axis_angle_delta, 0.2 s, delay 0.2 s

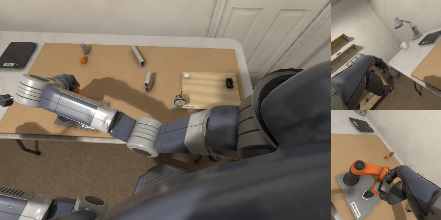R 551 154 184, 5 -2 -100, 99 -14 5, 25, tips 15 26 124, 24 66 125, 6 65 125, -10 43 56, -22 42 51. L 471 486 231, 42 29 -86, -71 -50 -51, 40, tips 15 -19 125, 24 -74 125, 6 -74 126, -10 -40 66, -21 -39 59. Base. Head -27 63. Camera 89 -27 707, 40 -21 -89, -46 -89 0

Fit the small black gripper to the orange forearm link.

right position: 0.0 0.0 -0.1; rotation: -0.88 0.44 0.16 0.1; gripper: 3.9; thumb: 0.0 -0.9 0.0; index: 0.0 0.9 0.0; middle: 0.0 1.0 0.0; ring: 0.0 -0.2 0.4; little: 0.0 -0.1 0.2
left position: 0.0 0.0 0.0; gripper: 4.1; thumb: 0.0 -0.1 0.0; index: 0.0 0.0 0.0; middle: 0.0 0.0 0.0; ring: 0.0 0.0 0.0; little: 0.0 0.0 -0.1
base: 0.0 0.0 0.0
